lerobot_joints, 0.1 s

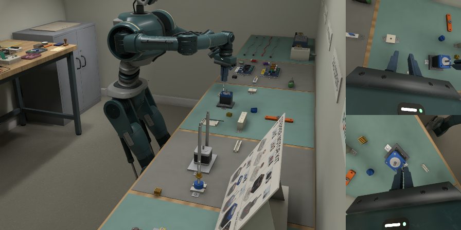R joints 94 9 -95 81 -85 86 -167, 469 21 134, 0 0 -100, -86 51 0, 5. L joints 48 54 -51 132 -143 85 57, 473 198 148, 67 -6 -74, -10 -100 0, 26. Torso joints 419. Base. Camera 820 -1769 714, -30 87 -40, 94 33 0
{"right_j1.pos": 94.0, "right_j2.pos": 8.9, "right_j3.pos": -95.3, "right_j4.pos": 81.3, "right_j5.pos": -85.3, "right_j6.pos": 86.3, "right_j7.pos": -167.1, "right_grip.pos": 5, "left_j1.pos": 47.6, "left_j2.pos": 53.7, "left_j3.pos": -51.2, "left_j4.pos": 131.6, "left_j5.pos": -143.0, "left_j6.pos": 84.9, "left_j7.pos": 57.4, "left_grip.pos": 24, "t1.pos": 419.3, "forward.pos": 0.0, "left.pos": 0.0, "turn_left.pos": 0.0}

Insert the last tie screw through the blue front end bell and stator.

{"right_j1.pos": 93.7, "right_j2.pos": 8.8, "right_j3.pos": -95.5, "right_j4.pos": 81.2, "right_j5.pos": -85.6, "right_j6.pos": 86.0, "right_j7.pos": -167.1, "right_grip.pos": 0, "left_j1.pos": 47.6, "left_j2.pos": 53.8, "left_j3.pos": -51.2, "left_j4.pos": 131.6, "left_j5.pos": -143.0, "left_j6.pos": 84.9, "left_j7.pos": 57.4, "left_grip.pos": 24, "t1.pos": 419.3, "forward.pos": 0.0, "left.pos": 0.0, "turn_left.pos": 0.0}
